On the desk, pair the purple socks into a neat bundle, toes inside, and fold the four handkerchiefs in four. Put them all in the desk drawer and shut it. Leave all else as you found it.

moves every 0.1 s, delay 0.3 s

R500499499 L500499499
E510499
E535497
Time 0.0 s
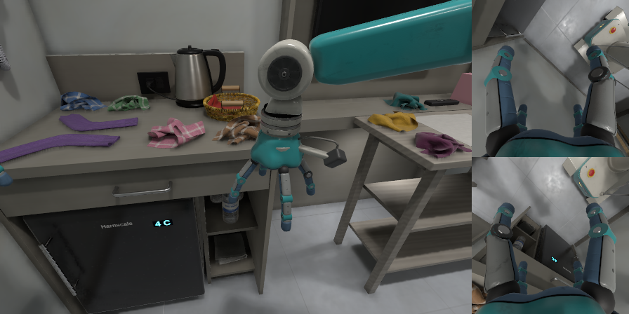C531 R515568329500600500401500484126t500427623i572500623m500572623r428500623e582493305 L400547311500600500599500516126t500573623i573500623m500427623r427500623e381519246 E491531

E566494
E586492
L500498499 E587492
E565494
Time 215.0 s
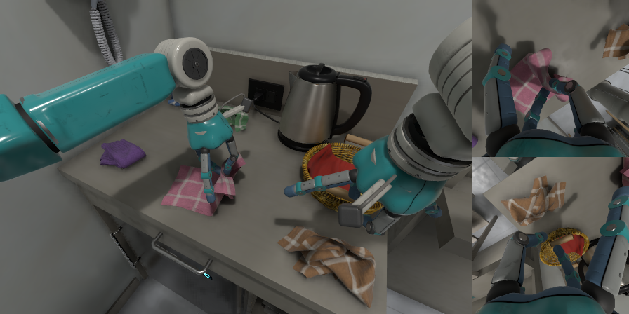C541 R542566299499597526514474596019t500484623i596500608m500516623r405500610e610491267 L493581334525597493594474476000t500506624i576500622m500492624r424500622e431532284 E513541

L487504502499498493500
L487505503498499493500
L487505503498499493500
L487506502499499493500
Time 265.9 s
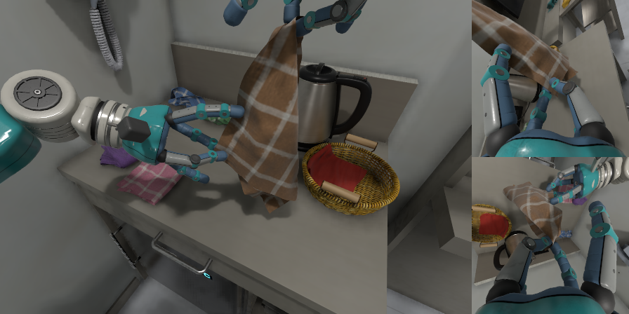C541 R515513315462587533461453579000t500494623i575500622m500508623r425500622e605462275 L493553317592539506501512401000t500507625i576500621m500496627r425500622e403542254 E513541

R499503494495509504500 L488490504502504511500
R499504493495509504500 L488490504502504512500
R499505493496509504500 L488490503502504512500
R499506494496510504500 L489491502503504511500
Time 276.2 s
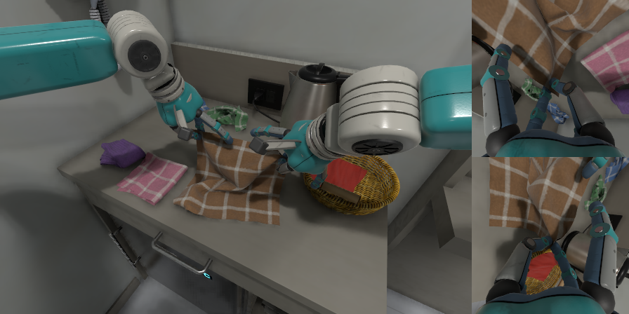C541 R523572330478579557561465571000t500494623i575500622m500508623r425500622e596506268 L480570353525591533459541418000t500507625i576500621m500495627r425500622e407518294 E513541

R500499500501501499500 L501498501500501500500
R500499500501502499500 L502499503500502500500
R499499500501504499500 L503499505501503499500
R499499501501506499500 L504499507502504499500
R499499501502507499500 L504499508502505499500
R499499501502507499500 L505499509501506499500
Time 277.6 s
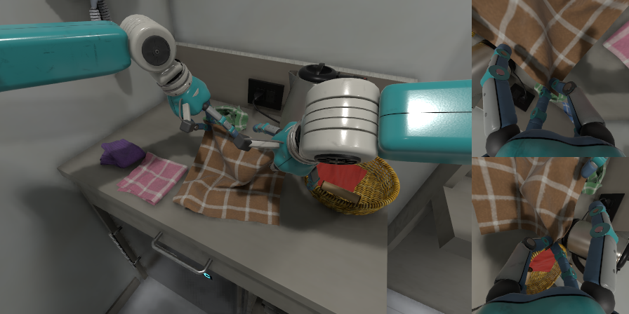C541 R522573332496577564574460553000t500494623i575500622m500508623r425500622e589511268 L485571363535588532447547430000t500507625i576500621m500495627r425500622e413515297 E513541

R500499500501505499500 L503499506501503499500
R500499500 L502499503501503499500
R499499500501501500500 L501499502
Lt500480487
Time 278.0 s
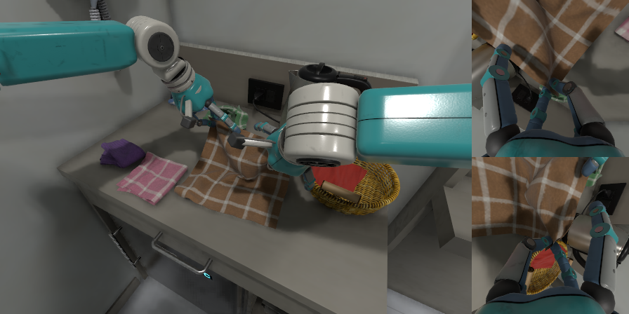C541 R522573333503575566578457545000t500494623i575500622m500508623r425500622e585512268 L488571367538587531442549435000t500507625i576500621m500495627r425500622e416514299 E513541

hold
hold
hold
L500498499
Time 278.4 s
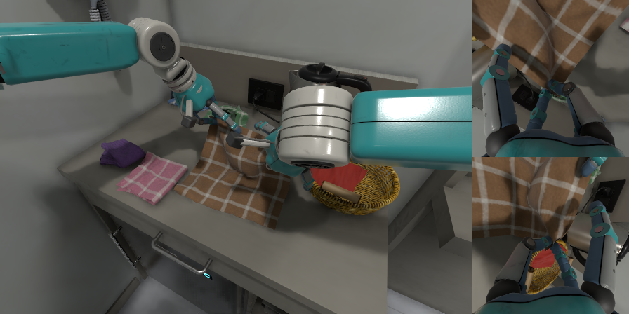C541 R522573333505575567579456543000t500494623i575500622m500508623r425500622e583513268 L488571367540586531441550436000t500504624i576500621m500496627r425500622e417514299 E513541

hold
hold
hold
R500499499499498500500 L498499497500499501500
R501499500499496500500 L495499495499497501500
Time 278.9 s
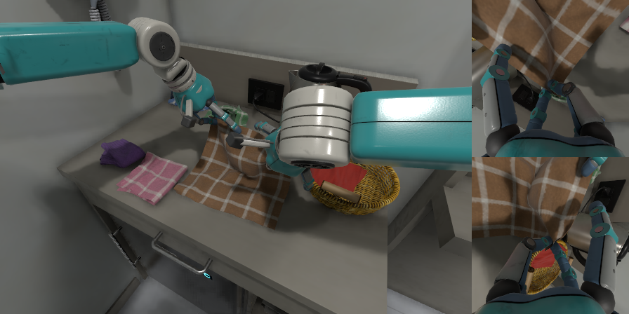C541 R522573333505575567579456543000t500494623i575500622m500508623r425500622e583513268 L488571367540586531441550436000t500504624i576500621m500496627r425500622e417514299 E513541

R501499500500493500500 L493500493499496501500
R500500500500491500500 L492501492499495501500
R500501501499490500500 L491502490499493501500
R500501501499489500500e508492503 L491502490499493501500
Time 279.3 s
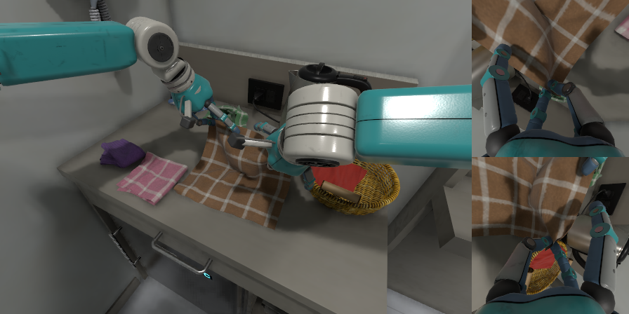C541 R522573333503575566577457546000t500494623i575500622m500508623r425500622e584513268 L487571367538587531442549435000t500504624i576500621m500496627r425500622e416514299 E513541

R500501500499489500500 L491503489499493501500
R500501500499489500500 L492503489499493501500
R500502499499489499500 L493503489500494501500
R500503499500489499500 L494503488500496501500
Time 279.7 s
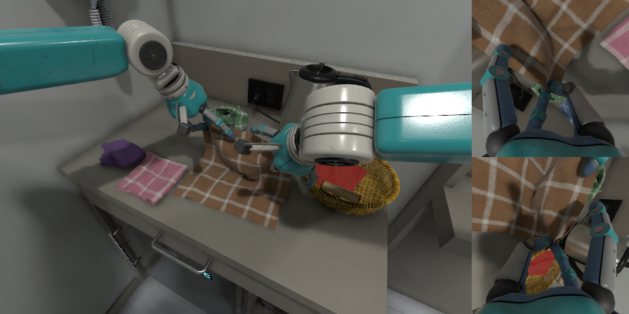C541 R522574334491576565568457559000t500494623i575500622m500508623r425500622e588510269 L483573362533588533449547428000t500503624i576500621m500496627r425500622e412516297 E513541

R500503499500489497500 L495504487501497500500e491503493
R500503499500489496500 L495505487502497499500e490504492
R499503498501489495500 L495505488502496499500
R499504496501490495500 L494506488501496500500
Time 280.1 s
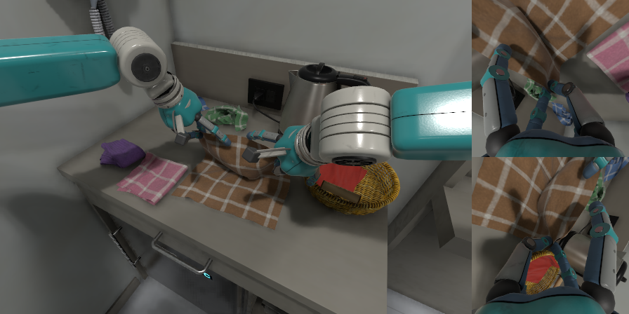C541 R522576334482577562557457570000t500494623i575500622m500508623r425500622e591508269 L480575358529589536454546424000t500503624i576500621m500496627r425500622e408518293 E513541

R499504496501490495500 L495505488501497500500
R498505496501490495500 L495506488501497500500
R498506495501490495500e498494504 L495507489502496500500
R498506494501490495500 L495506489502497500500
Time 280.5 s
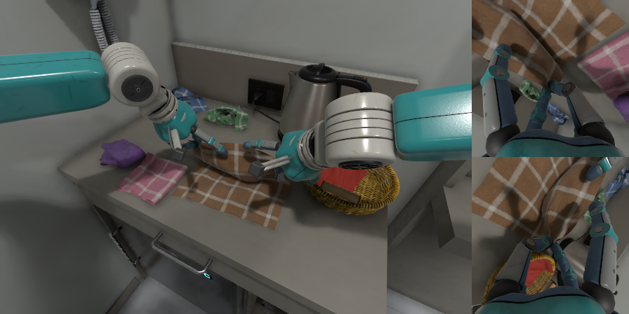C541 R521578333478577559541452578000t500494623i575500622m500508623r425500622e592506270 L477578353528588539459548423000t500503624i576500621m500496627r425500622e405521290 E513541

R498505494501490495500 L496506488
R497506493501491495500 L496507489502500500500
R496507492500493494500 L496508489
R495507491500496492500 L496508489502500500500
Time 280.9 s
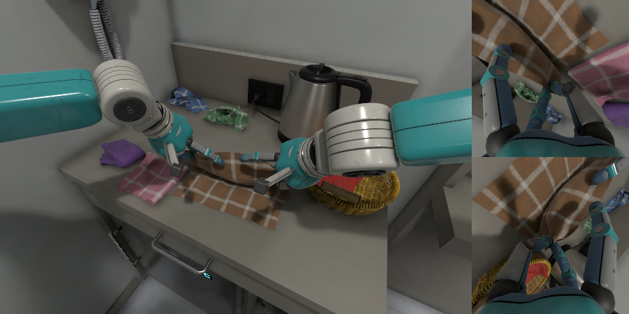C541 R521582331475578557525448582000t500494623i575500622m500508623r425500622e591504272 L475582348526587543462550422000t500503624i576500621m500496627r425500622e402524285 E513541

R495508490501497492500 L495508490502500500500
R494508488501497492500 L495508490502501500500
R495509487501496492500 L496508490502501500500
R494509488501496492500 L496509490502500500500
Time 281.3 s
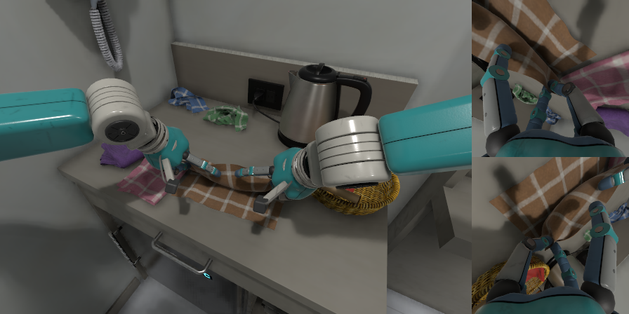C541 R519585327478580555511446583000t500494623i575500622m500508623r425500622e588503273 L473586344526585545462552423000t500503624i576500621m500496627r425500622e400527281 E513541

R494509488501498492500e485504502 L496509490502500500500
R495510489501499492500 L497508490502500500500
R495509491501499493500 L497507491502500499500
R495508491501499494500 L497507492502500499500
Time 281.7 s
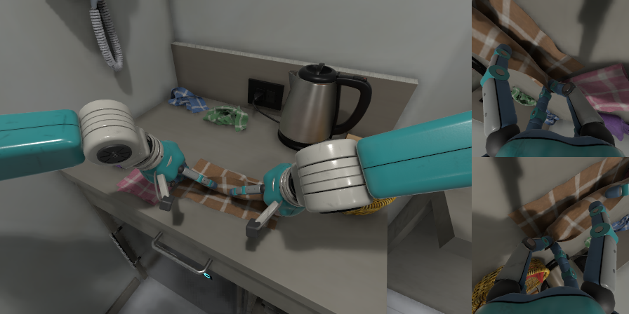C541 R517590322485582556500444583000t500494623i575500622m500508623r425500622e584506273 L471590340526584547461554425000t500503624i576500621m500496627r425500622e398529277 E513541

R497506492500500495500 L497506494502500500500
R498504494500500496500 L498504495
L499502497501500500500
hold
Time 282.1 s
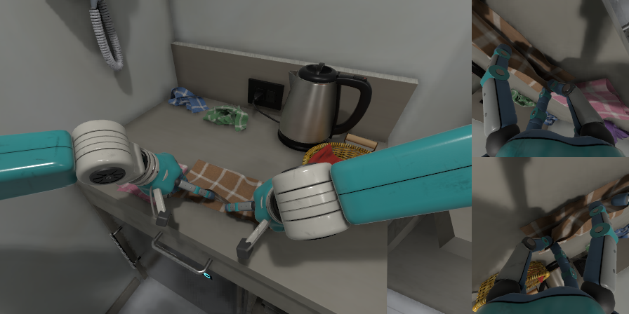C541 R515594318492582557493443582000t500494623i575500622m500508623r425500622e578508273 L470594336527582550462557427000t500503624i576500621m500496627r425500622e396531272 E513541

hold
L500498500
hold
hold
R501498502500502501500 L500496502
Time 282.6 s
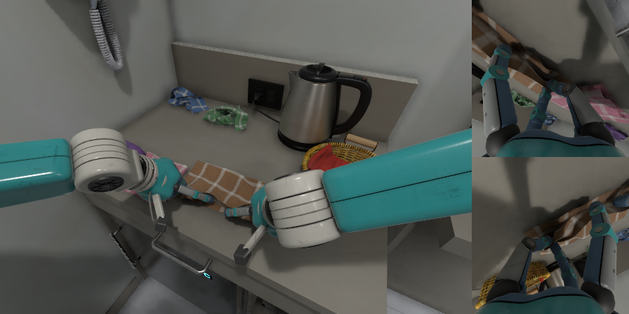C541 R514595318494582557492443582000t500494623i575500622m500508623r425500622e576509273 L470595335527582551462557428000t500503624i576500621m500496627r425500622e396532271 E513541

R503497506500504503500 L501494504499500500500
R504495509501505505500 L503491506498500500500
R505494511501507506500 L504489507498500500500
R505493513500508506500 L504488508498500500500
R506492513500509507500e504498501 L503488509498500500500
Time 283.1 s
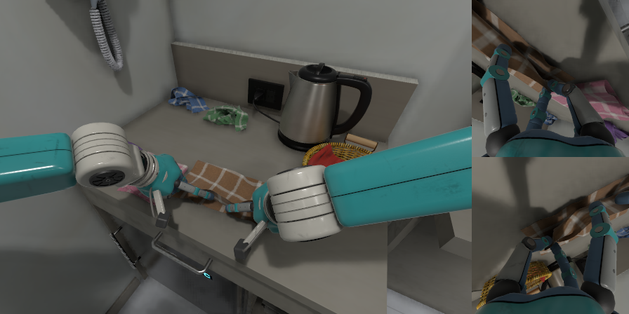C541 R515594319494582557495443582000t500494623i575500622m500508623r425500622e576509272 L470594336527582550462557427000t500503624i576500621m500496627r425500622e396531272 E513541

R506492513501509507500 L503488510497500500500
R506492513501509507500 L504487511497499501500
R505492511500510507500 L505487510497499501500
R505492510500510507500 L505487509498500500500
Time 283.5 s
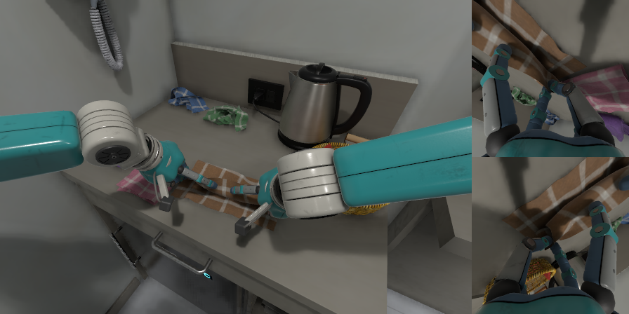C541 R518592325493581558513443581000t500494623i575500622m500508623r425500622e579509272 L472589341527584547462554425000t500503624i576500621m500496627r425500622e398529276 E513541

R504492510501509507500 L505487510498500500500
R504491509501509508500 L504488511497499500500
R505491509500510508500 L506486513496499501500e508489516
R504490509499510508500 L507485513496499501500
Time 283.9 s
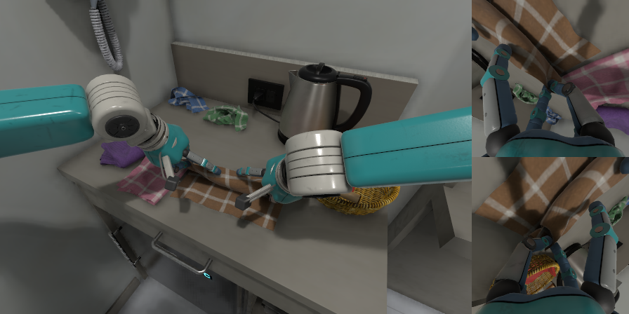C541 R520589330493580559529445578000t500494623i575500622m500508623r425500622e581509271 L474584345526586544462551423000t500503624i576500621m500496627r425500622e400526281 E513541

R504490509499509508500 L506486514496499501500
R504490508499509509500 L505487513496499501500
R504490507499510509500e504498500 L505488511496499501500
R503491506500509508500 L504490509497499501500
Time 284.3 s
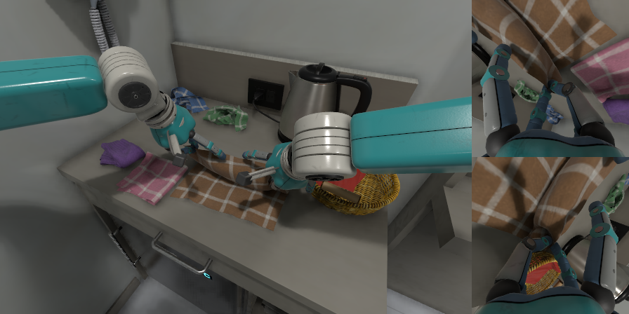C541 R522585335492580560549450572000t500494623i575500622m500508623r425500622e583510271 L476578351524589539463546419000t500503624i576500621m500496627r425500622e404522288 E513541

R501493504500507506500 L502493505
R501497500500504503500 L500498500
R499499498501498498500 L498502495502501500500
R498502496501493494500 L496507490504501499500
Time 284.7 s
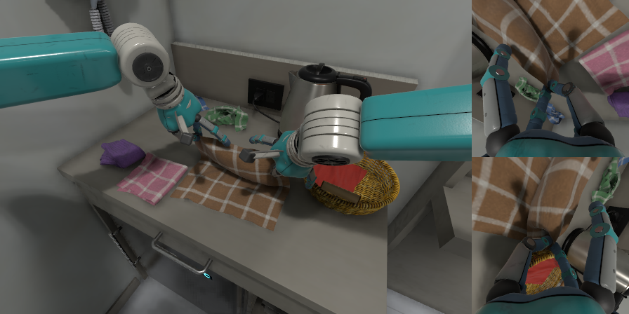C541 R523582338490579560564458565000t500494623i575500622m500508623r425500622e585509270 L478574356523591535463541417000t500503624i576500621m500496627r425500622e408519293 E513541

R497505494501491492500 L494510487504501498500
R497507493501490492500 L494512485504501498500
R496507492502490491500 L494512485505501499500
R496507492502490491500 L494511486505501499500
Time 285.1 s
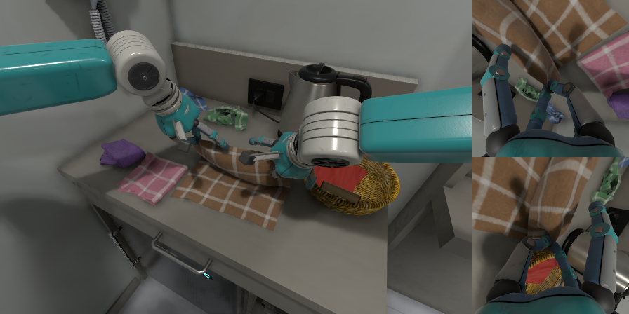C541 R523583337491579560559455567000t500494623i575500622m500508623r425500622e584510270 L477577353524590538463544418000t500503624i576500621m500496627r425500622e407520291 E513541

R496507491500490492500 L494510488504501499500
R497506491499490492500e495496504 L495510488
R496506491499490492500e495495504 L496510488502500500500
R495506491499490492500e494497503 L496510489503500500500
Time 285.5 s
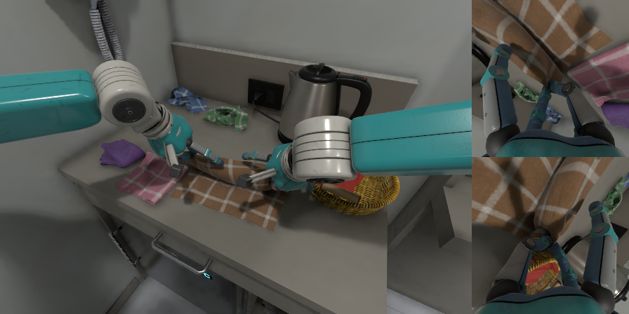C541 R522586335492579561544448573000t500494623i575500622m500508623r425500622e583510271 L475582348526587543462550422000t500503624i576500621m500496627r425500622e402524285 E513541

R496506490499490492500e494498503 L495509489502501500500
R496506489499490492500 L495510488502501500500
R495506489500490492500 L496510489502500500500
R495506490500490492500 L496510489503500500500
